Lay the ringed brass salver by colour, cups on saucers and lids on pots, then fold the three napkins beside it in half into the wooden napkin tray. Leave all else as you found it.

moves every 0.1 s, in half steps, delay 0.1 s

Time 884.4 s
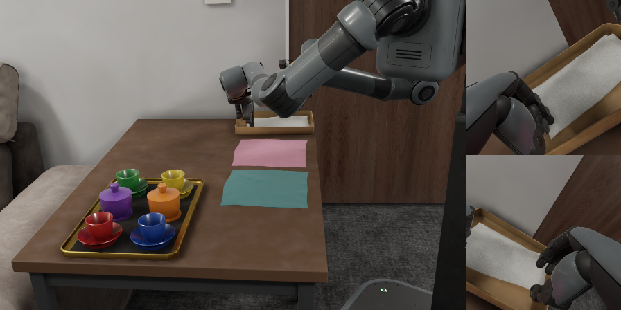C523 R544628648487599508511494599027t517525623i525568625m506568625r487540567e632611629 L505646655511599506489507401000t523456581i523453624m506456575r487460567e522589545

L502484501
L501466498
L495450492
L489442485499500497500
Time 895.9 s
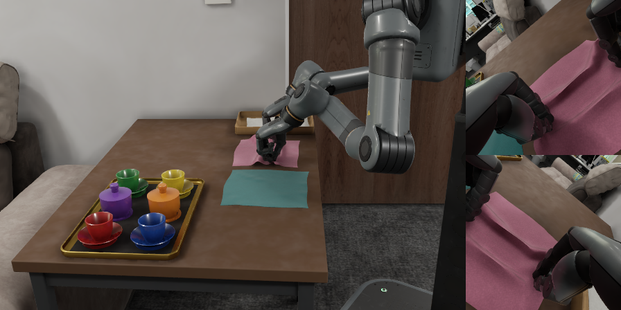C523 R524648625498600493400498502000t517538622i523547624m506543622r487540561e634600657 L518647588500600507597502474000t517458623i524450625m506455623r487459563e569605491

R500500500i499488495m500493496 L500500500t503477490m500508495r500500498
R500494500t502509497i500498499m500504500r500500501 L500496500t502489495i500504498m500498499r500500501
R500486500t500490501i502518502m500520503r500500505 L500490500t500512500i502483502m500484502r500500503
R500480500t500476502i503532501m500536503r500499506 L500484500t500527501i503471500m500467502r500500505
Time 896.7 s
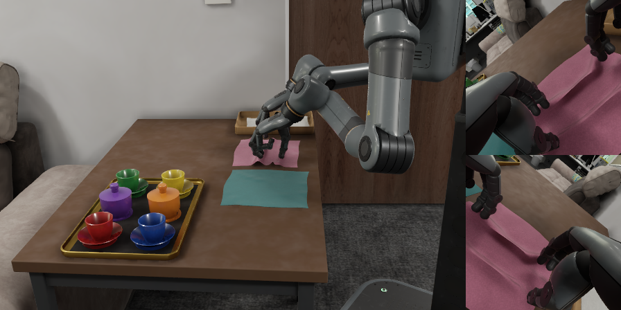C523 R524643625498600493400498502046t517515624i526577625m506578625r487540566e634599658 L518644588500600507597502474046t517485624i526421625m506422625r487460566e569605492

R491494501498504499500 L494494500
R489496500498504499500 L491496501501496498500
R489496502498504499500 L491498501501496498500
R489498502498504499500 L491500501503496499500
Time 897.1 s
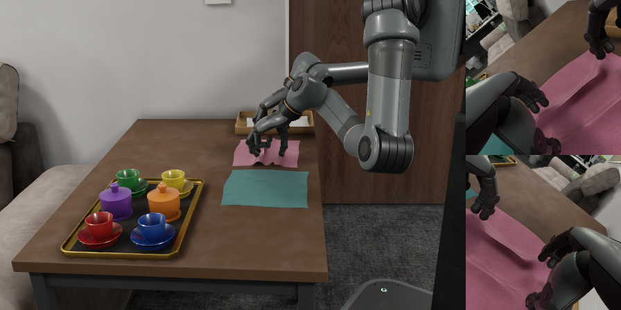C523 R522642625498600492400499504052t517512624i527581625m506581625r487540566e632599657 L516642588501600508597501477052t517488623i527419625m506419624r487460567e569606493

R489502502496504499500 L491500501503496499500
R491502501499504497500 L491502501501496498500
R493504502499504497500 L494502500
R494504500 L496502500501498498500
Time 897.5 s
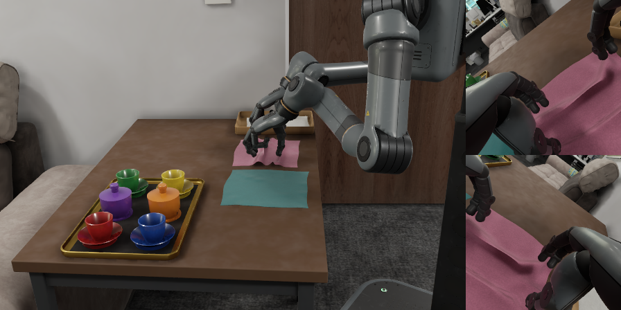C523 R519642625499600490400500507052t517512624i527581625m506581625r487540566e630599657 L514643588502600510598500480052t517488623i527419625m506419624r487460567e569606494

R496502500 L496502499
L498502499
hold
hold
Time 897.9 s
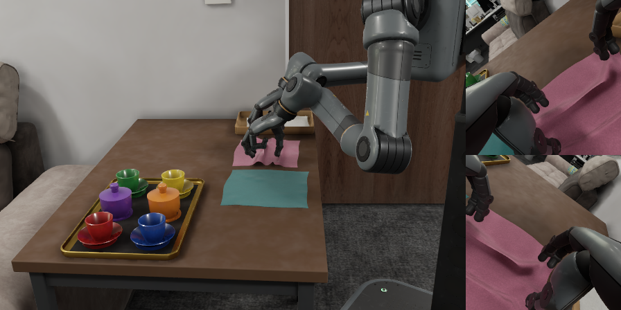C523 R518642625500599490400501508052t517512624i527581625m506581625r487540566e629599656 L514643588502599510598500481052t517488623i527419625m506419624r487460567e569607494

hold
R503510499500502504500 L502504501500500504500
R503520499500502506500 L502510501502500507500
R503522499 L502514501
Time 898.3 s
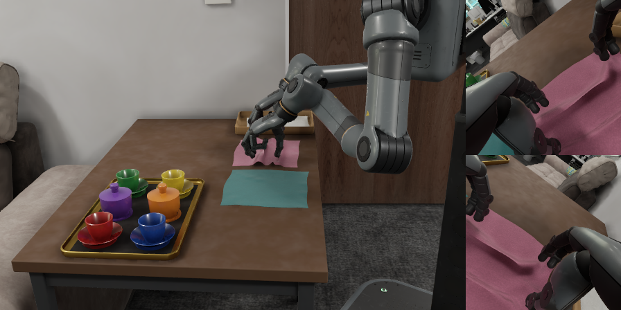C523 R519644625498599490400499509052t517512624i527581625m506581625r487540566e629600656 L514644588500599510598502481052t517488623i527419625m506419624r487460567e569606494

R500516500 L500514500
R500512500 L500512500
R500510500 L500508500
hold
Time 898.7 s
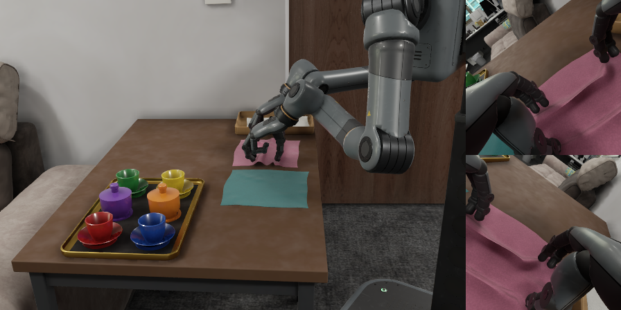C523 R519647625497599490400498509052t517512624i527581625m506581625r487540566e631601655 L514646588499599511598503481052t517488623i527419625m506419624r487460567e570606493

hold
hold
L500502500
R500502500 L500504500
R500504500 L500504500
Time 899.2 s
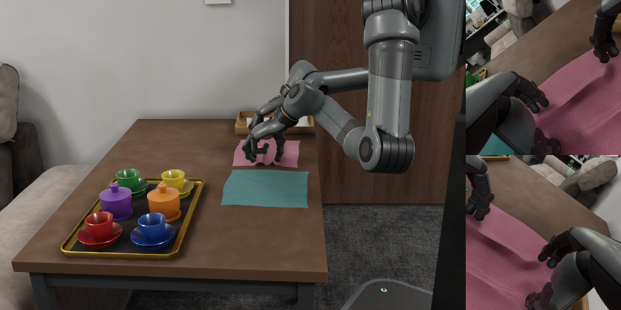C523 R519648625497599490400498509052t517512624i527581625m506581625r487540566e631601654 L514647588499599511598503481052t517488623i527419625m506419624r487460567e570606493

R500506500 L500506500
R500506500
hold
Lt500500501
hold
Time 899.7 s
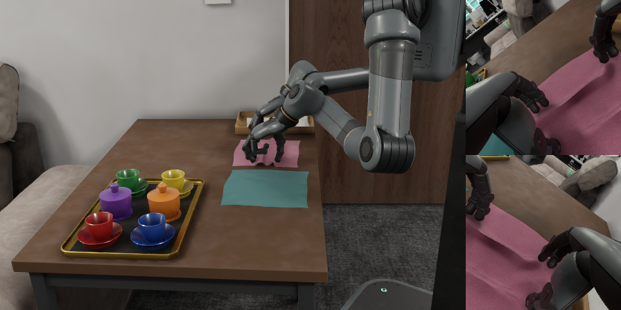C523 R519648625497599490400498509052t517512624i527581625m506581625r487540566e631601654 L514647588500599511598503481052t517487623i527419625m506419624r487460567e570606493

hold
Rt500506500i500495500m500495500 Lt500495500i500505500m500505500
L500504500
Rm500495500 Li500505500m500505500
Ri500495500m500495500 L498506499t500495500i499506500m500505500
Rt500505500i500495500m500495500 Li499506500m500505500
